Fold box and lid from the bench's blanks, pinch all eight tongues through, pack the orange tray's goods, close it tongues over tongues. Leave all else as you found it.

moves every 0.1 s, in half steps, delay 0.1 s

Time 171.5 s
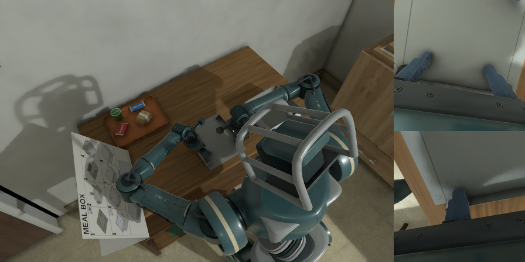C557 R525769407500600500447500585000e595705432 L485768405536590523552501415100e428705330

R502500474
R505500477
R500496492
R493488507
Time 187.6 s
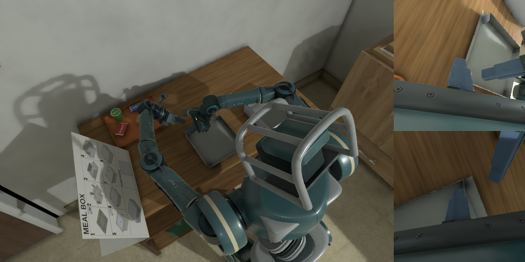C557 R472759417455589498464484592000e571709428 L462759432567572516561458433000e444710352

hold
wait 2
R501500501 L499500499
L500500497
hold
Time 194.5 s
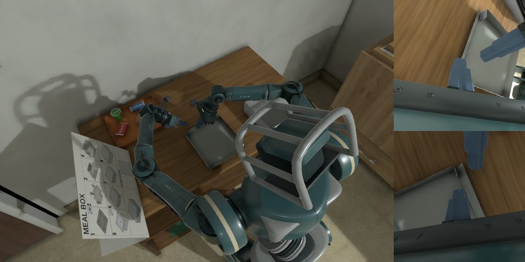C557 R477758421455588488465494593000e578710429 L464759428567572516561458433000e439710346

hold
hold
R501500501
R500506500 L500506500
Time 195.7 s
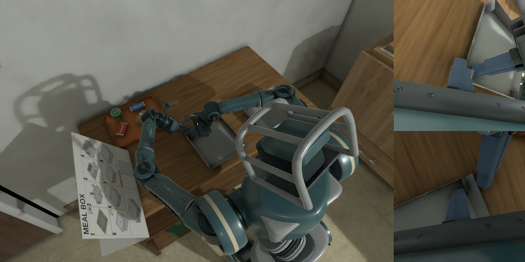C557 R472768416455589498465484592000e572713427 L466766426567572516561458432000e438714344

R497500506 L504496493
L504502496
L503504497
R497498503
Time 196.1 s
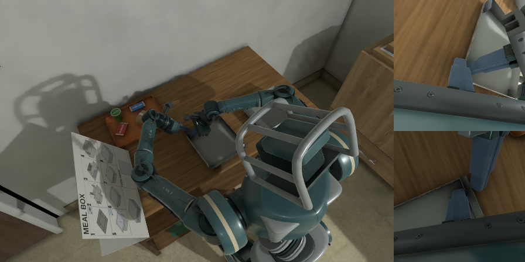C557 R472768417455589498464484592000e572713427 L467766424567572516561458432000e437713342

L500500497
R497500503
R500500503 L503500497
R500500503 L504500496
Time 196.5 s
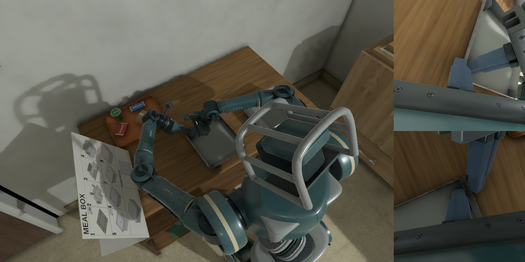C557 R472768418455589498465484592000e571713427 L467766424567572516561458432000e436714342

hold
R497500503
L500502497
hold
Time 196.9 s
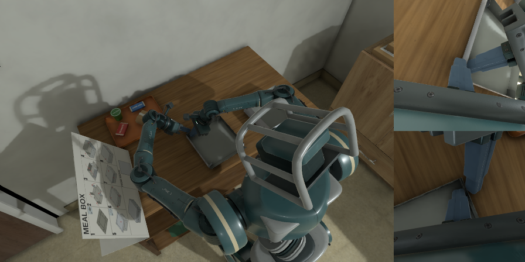C557 R472768418455589498464484592000e571713427 L467766423567572516561458432000e436714341

hold
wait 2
R500500503 L501502499
hold
R499500504
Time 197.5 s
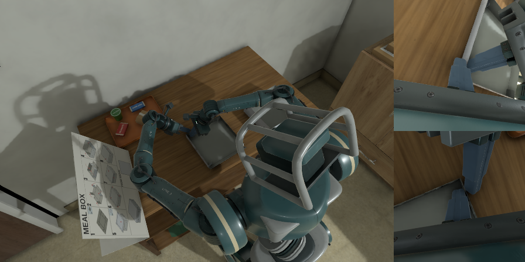C557 R471768418455589498464484592000e571713427 L467766423567572516561458433000e436714341

hold
hold
R501500499 L500502500
R504498496 L499500504
R505496491 L495498509
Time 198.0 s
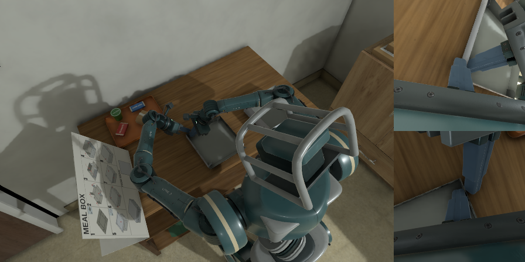C557 R471768418455589498464484592000e571713427 L467766423567572516561458433000e436714341

R508490488 L493492513
R505462491 L495494509
R509438502497500500500 L499492504
R535446535479500499500 L499472501
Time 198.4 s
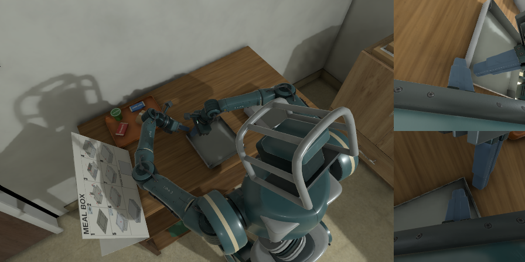C557 R473762417454589498465484592000e572711428 L466765425567572516561458433000e437713343

R568474571456500498500 L507452504502498504500e490468496
R584494591443500499500 L550460514511498521500e487456496
R586500590442500498500 L594480525521500539500
R583508587445500498500 L614494529526500546500
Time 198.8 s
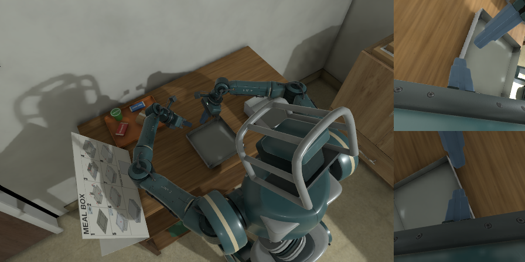C557 R487757431455584470465514593000e583712430 L473758427560578520565468431000e436708342

R577514582449500496500 L613500531526500546500
R552514553466500499500 L612510532525500547500
R521506519487500499500 L610516531523500549500
L576512521518500533500
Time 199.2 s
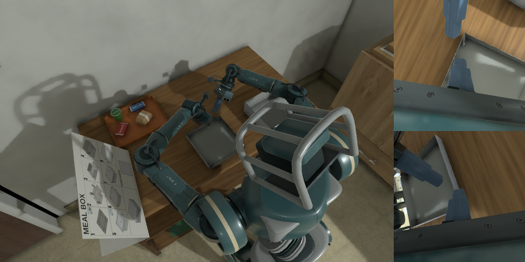C557 R500759445456572446465542584000e584717429 L498758434531588535569505428000e442696350

R499500501501500499500 L530504509509500514500
L500500503
hold
R501502499 L500502500
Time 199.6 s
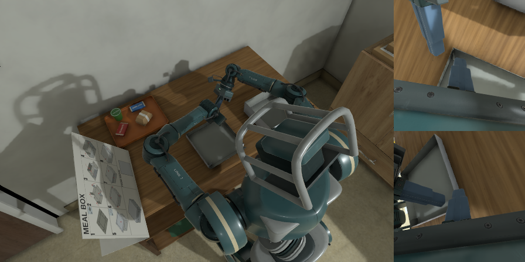C557 R500759445457572446466542584000e584717429 L505759436521589541568517428000e449691356

R500522497 L499526499
R501548496 L499554499
R501544496 L497550503
R501520499 L493522510
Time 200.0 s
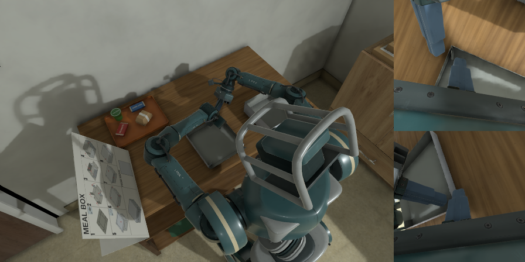C557 R500766445457572446466542584000e584719429 L505766436522589540568516428000e450694357

L493502510
L495500509
R501500496
R504500493 L499498504
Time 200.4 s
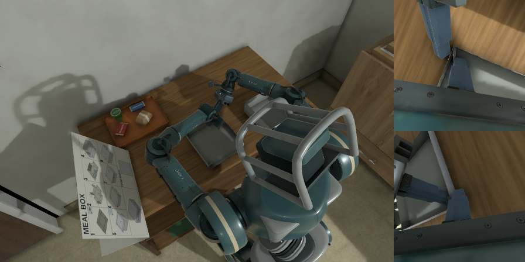C557 R500767444457573446466542584000e584720428 L503768438522589540568516428000e450696358

hold
R503500497
L499500501
R503500497 L497500503
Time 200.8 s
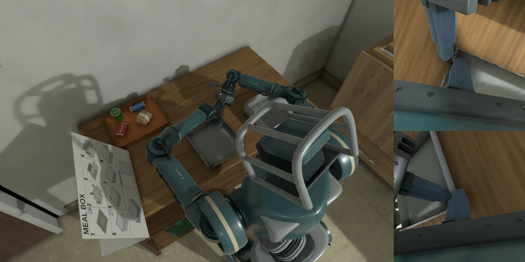C557 R501766443457573446466542584000e585720429 L503767439522589540568516428000e450696358

hold
R503500497 L497500503
R501500496
R503500494 L496500504
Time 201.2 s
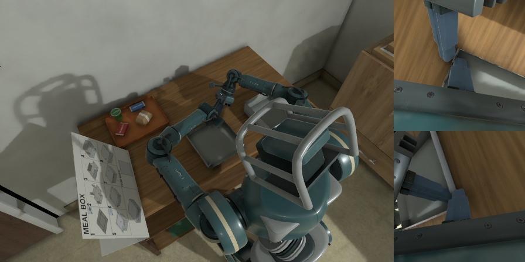C557 R501766443456573447466541584000e586720429 L503767439522589540568516428000e450697358

hold
hold
R499500499 L497500500
R497500503 L500500497
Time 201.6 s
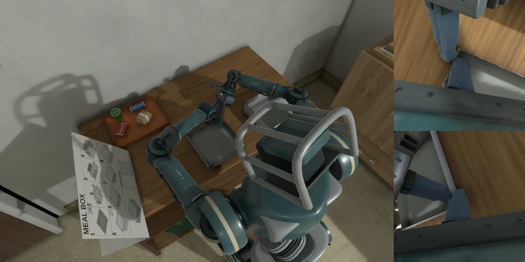C557 R501766443456573447466541585000e587720429 L503767439522589540568516428000e451697358

R495498509 L502498491
R493490510 L507490487
R493466507 L505464491
R496446496501498499500 L502440489500502500500e493462490
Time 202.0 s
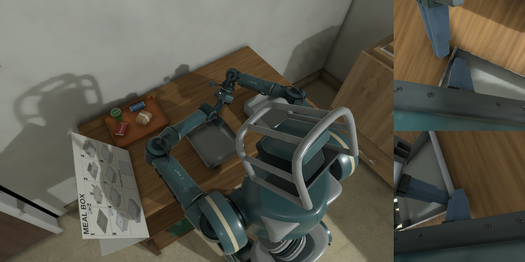C557 R500765445457572446466542584000e584720429 L504766437522589541568516428000e450696357

R487454452511490500500 L488448448507512498500e457462458
R475476409520480499500 L476474402514524497500e420478418
R466490384523474499500 L470492377520530496500e411494396
R464494383523472499500 L471498372521532498500e418504386
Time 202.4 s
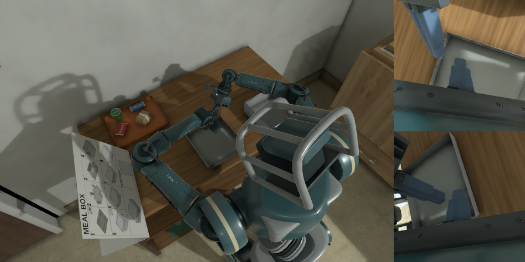C557 R496757432463578450458534584000e586716430 L501757424527585544560521423000e441689348

R467502382523472499500 L474504372521532498500e424510373
R467506382523470499500 L472510374522530496500
R467514382521470498500 L472516374524528498500
R469514392518472498500 L474516381523526499500
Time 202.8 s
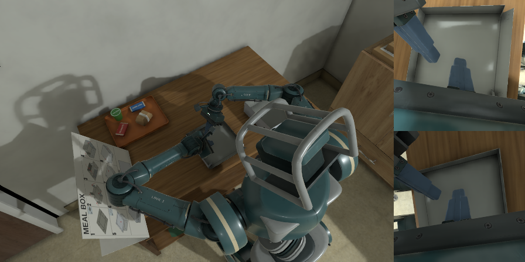C557 R489758407473586457440520578000e581714429 L495757397538577551542535416000e425691322

R480510433510482498500 L486512424514518499500
R493504478 L498506473
R501502501500500500500
R501500501
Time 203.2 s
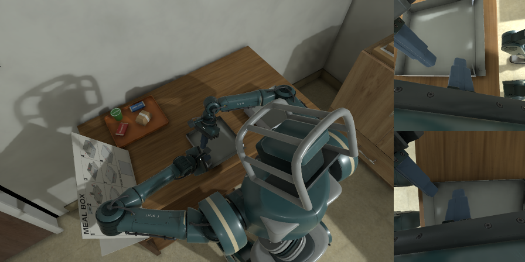C557 R486760395479589460433516572000e572713427 L492759384543572554534542416000e420696302

L499500499
hold
hold
B495500500
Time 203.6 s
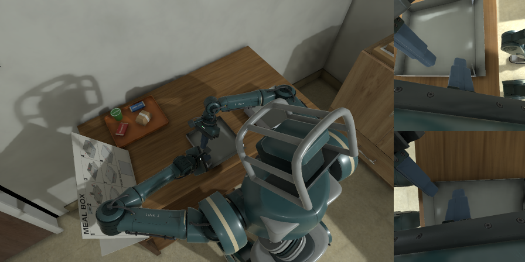C557 R486759395478589460433516572000e572713427 L492759384543572554534542416000e420695302

B483500500
B470500500
B463500500
B468500500
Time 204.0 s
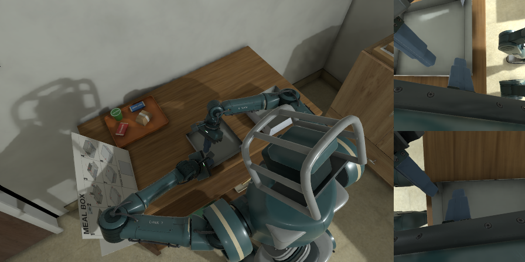C557 R490759388478589460433516572000e576713422 L496759377544572554534542416000e424695297

B483500500
hold
hold
hold
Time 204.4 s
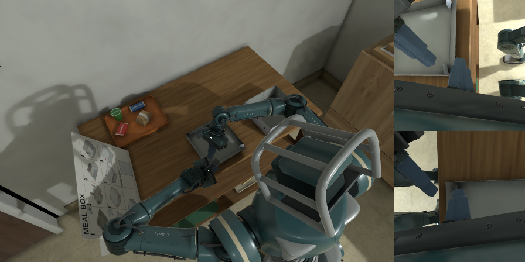C557 R493759383478589460433516572000e580713414 L500759371543572554534542416000e428695289

hold
hold
hold
R499534499 L501534501
R500560497500498500500 L502562504
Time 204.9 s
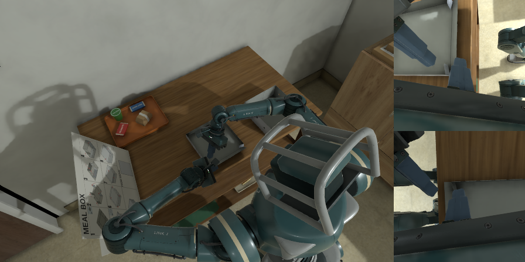C557 R493759383478589460433516572000e580713415 L499759372543572554534542416000e428695290

R503550497 L498548509
R503516494 L493508513
R504502496 L491496516
R503502497 L491492516
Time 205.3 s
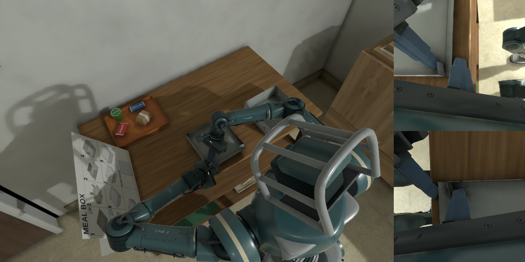C557 R494768382479589460432516572000e580718414 L499767373544572554534542416000e428700292

R504500496 L493492510
R504500493 L493494507
R503500494 L495498506
L496502504
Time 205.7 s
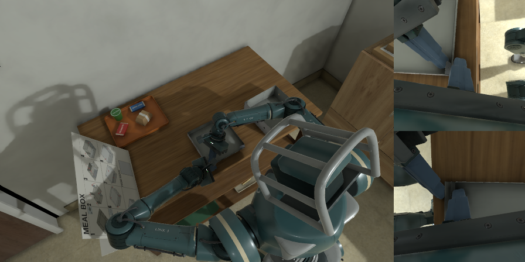C557 R494768381479589460432516572000e581718414 L498766375544572553534542416000e428698293

R503500497
L497502503
R501500496
R501500496 L497500503
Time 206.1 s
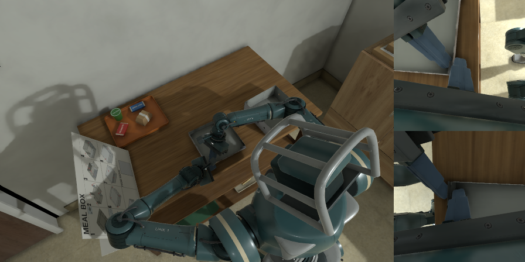C557 R495768381478589460432516572000e581718414 L497766376544572553534542416000e428698294

R503500494 L497500503e502496504
L497500506e502494507
R504500496 L497500506500498500500e500498503
Le500498503
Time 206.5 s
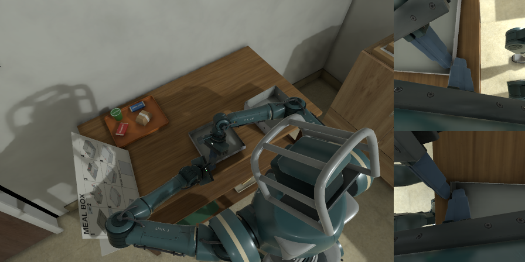C557 R495768380478589460432515572000e581718414 L497766376544572553534542416000e428697294

R503500494 L496500504
hold
R503500494
hold
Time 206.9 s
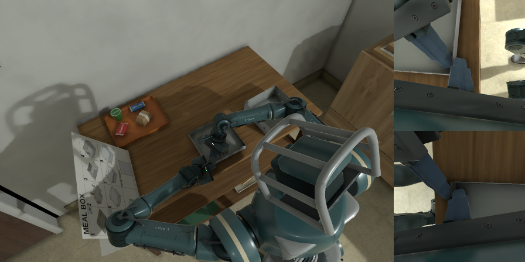C557 R495768380478589461433515572000e581718414 L497766376544572553534541416000e428697294

hold
R500500497 L496500502
R499498501 L499500499
R496496507 L502498491
R495488512 L505496488
R495460509 L505496491
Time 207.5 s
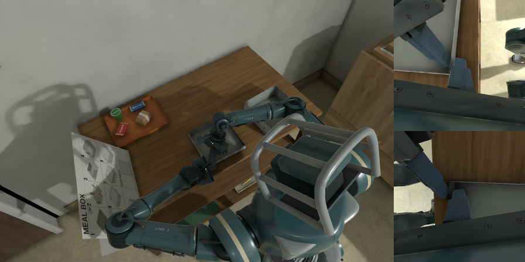C557 R494768381479589460432516572000e581718414 L497765375543572554534542416000e428697294

R503438506500500503500 L503494497
R536448511508502515500 L501474499
R570474518517504526500 L499454501497500500500
R576490518517504529500 L492460509480502501500e505468515
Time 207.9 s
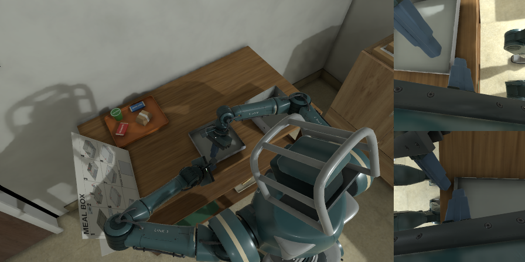C557 R499758383472589464432508573000e585713416 L498762374543572554535542416000e428697292

R559496513514502524500 L485478513462504500500e507480539
R547500514509500519500 L484488518455506499500e508496551
R553500513511502521500 L500490524455506499500
R570504518515502528500 L544496546460504499500
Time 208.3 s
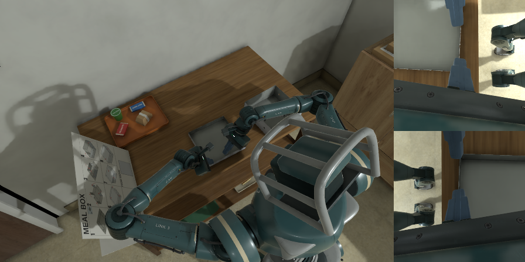C557 R511757387456586473433489574000e607714418 L495757378545584532532518407000e429693298

R586508522521504533500 L583502569466502499500
R593514523521504536500 L602510575470502500500
R581512518518502530500 L605510575475502501500
R547508511511502518500 L605510575479502502500e601508623
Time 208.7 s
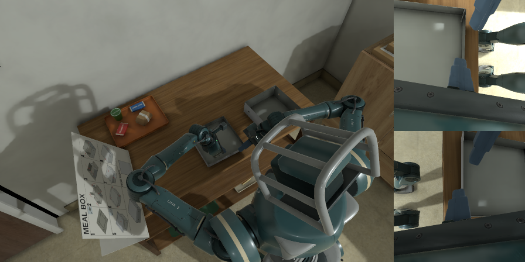C557 R529759391436575486441463572000e635716411 L512758392546588509530494405000e440692325

L593508567483502501500e596506597
L554506539490500499500e557504550
Re497494503 Le519504515
hold
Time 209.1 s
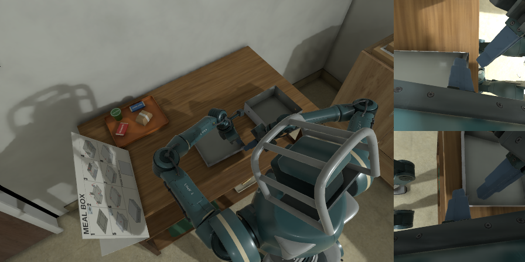C557 R533760392432572489444458571000e645715406 L527759402546589498529483406000e458694345

hold
L499502501
R500508500 L499510501
R500532503 L499538499
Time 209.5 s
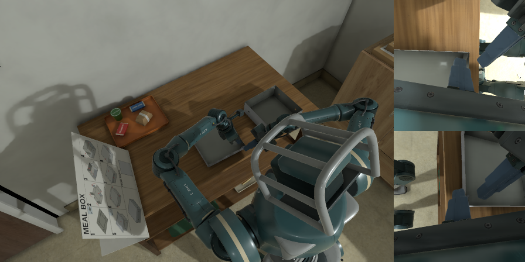C557 R533759392432572489444458571000e645714406 L527759403546589499529484406000e458694345

R500546503 L498556496
R500532503 L501538493
L502512491
L502500491
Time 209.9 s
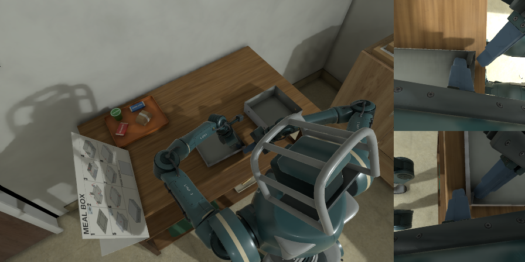C557 R533766392432572489444458571000e645717406 L527768401546589499529484406000e458698345

L503500494
R499500504
R496500507 L503500497
R496500507
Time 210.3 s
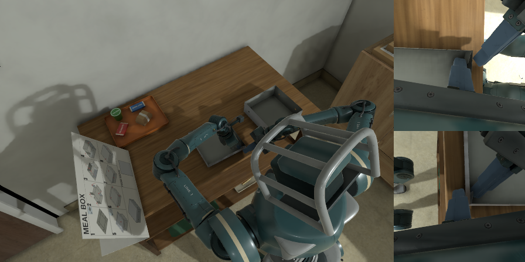C557 R533766393432572489444458571000e645717406 L528768400546589499529484406000e457698345

L500500497
R499500501 L500498497
R499500501
R499500504 L501500499
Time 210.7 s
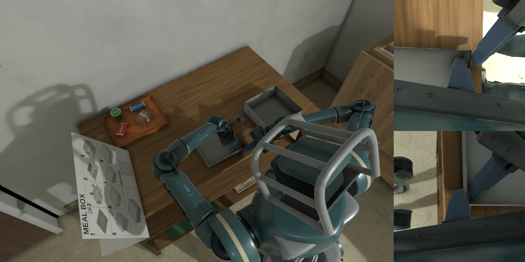C557 R532766394432572489444458571000e644717406 L528767400546589499529484406000e457698345

R499500504 L503500497
R497500503
hold
L501500499
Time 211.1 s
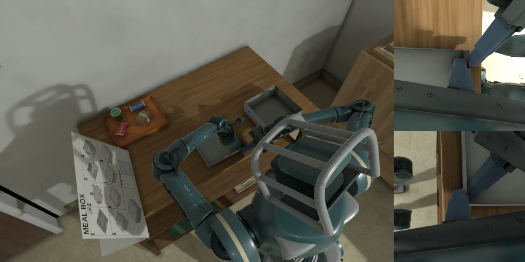C557 R532766394432572489444458571000e644717406 L528767400546589499529484406000e457697345

hold
R499500501
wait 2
R501500499 L500500503
R504500493 L497500506
R505496488 L495498512
R507484487 L493482513
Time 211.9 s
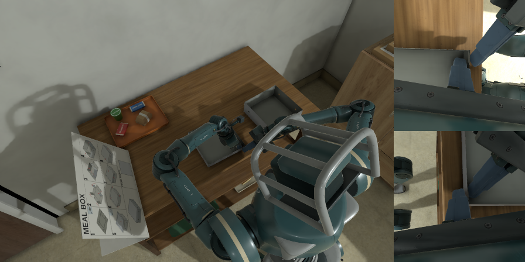C557 R532766394432572489444458571000e644717406 L528767400546589499529484406000e457698345

R505450491 L496446507
R503418497 L499412501
R500402500 L500398500
R500414503507494495500 L488408495504508504500
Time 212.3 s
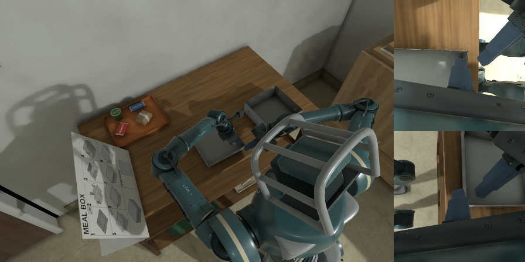C557 R533756392432572489444458571000e645713406 L527757402546589499529484406000e457693344

R502446518525474482500 L457442482515534514500
R503474532540454472500e450468533 L427474470523558519500
R503488538544442467500 L414490467525568523500e466476460
R504490539543438466500 L412488465524570525500
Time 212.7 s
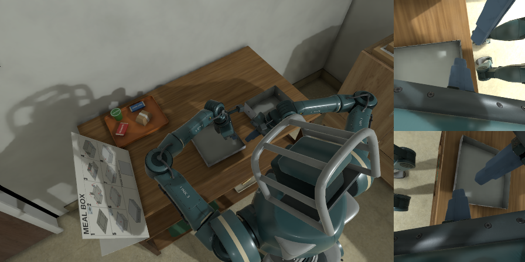C557 R534744396442581490428455553000e640707411 L519744398538592499508496400000e453685339

R506488538538436465500 L414486464521572525500
R506488538534436463500 L414490464517574523500
R504488539530434462500 L414490464514574524500
R504488539524432462500 L415488465509574525500
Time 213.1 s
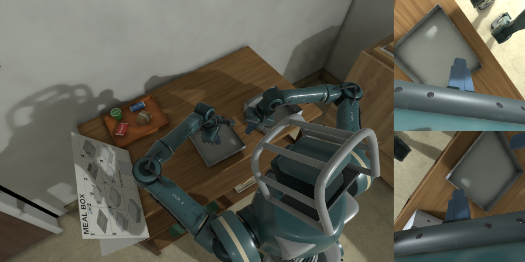C557 R535741404469595494405469502000e626701416 L500741391520598499457509410000e446682330

R504490539517430461500 L414488467507574525500e477486460
R504490534513438466500 L424490470504566522500e480488463
R502494518508464480500 L455494481502538513500e489490476
L487498493e498494493
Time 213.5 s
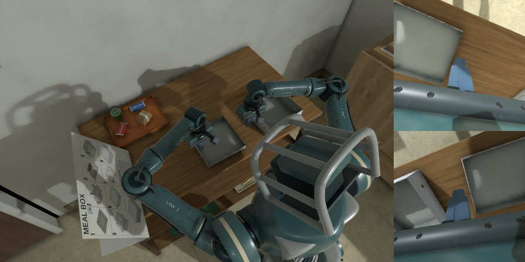C557 R536739412497600499412497453000e612695419 L483739384502600500417502444000e440679321

R501500501 Le501498501
R501500501500500500500
R500500500
hold
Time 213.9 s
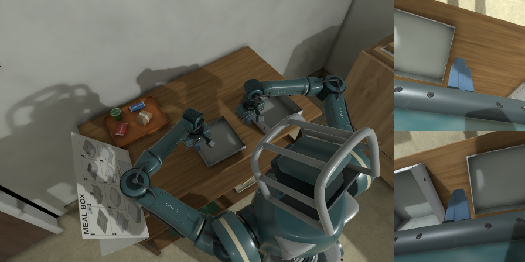C557 R536738413500600500414500448000e610695419 L481739383500600500414500449000e440679320

hold
hold
R499500499
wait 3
B500501497
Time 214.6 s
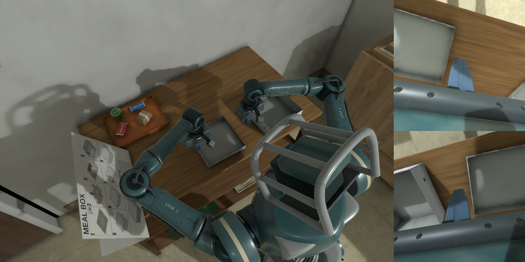C557 R536739412500600500414500449000e610695419 L481739383500600500414500449000e440679320

B500502491
B499504482
B498506473
R500500500 B497508465
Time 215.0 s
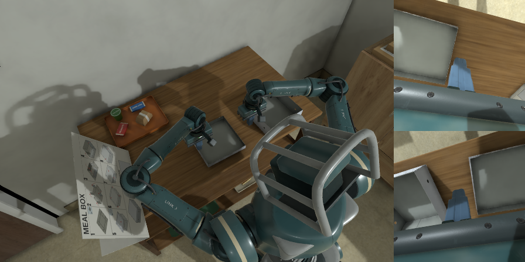C557 R539739412500600500412500452000e612695417 L483739385500600500412500452000e440679323

B497510457
B497511450
B497513443
B496514436
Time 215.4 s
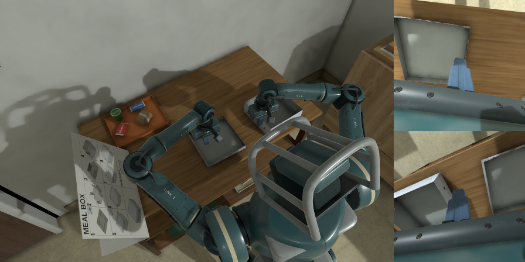C557 R551739411500600500407500464000e623695407 L492739391500600500407500464000e441679335

B496516431
B496517426
B496517422
B495518419
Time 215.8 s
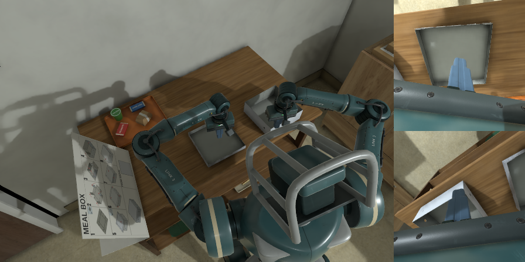C557 R568739406500600500401500484000e638695388 L506739399500600500401500484000e444679353

B495519417
B495519416
B496519416
B496519416
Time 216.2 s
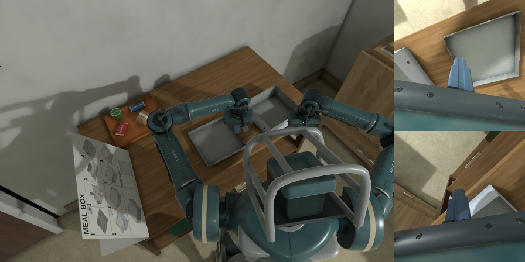C557 R587739396500600500400500508000e650695361 L526739404500600500400500508000e454679375

B495519417
B495518420
B496517424
B496516427
